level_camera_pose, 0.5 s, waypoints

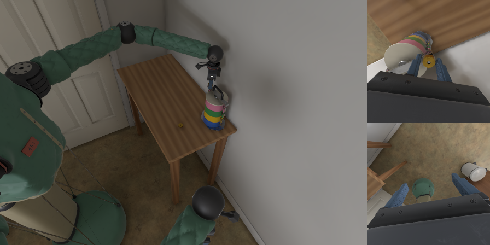R 77 804 205, 0 100 0, 6 0 -100, 110. L 176 879 1002, 0 100 0, 15 0 99, 37. Base. Camera 1129, 1 78 63, 100 -2 0
R519701301500600500506500400110 L544720501500600500515500599037 B500500500

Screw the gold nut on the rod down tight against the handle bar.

L544719500500600500515500599037
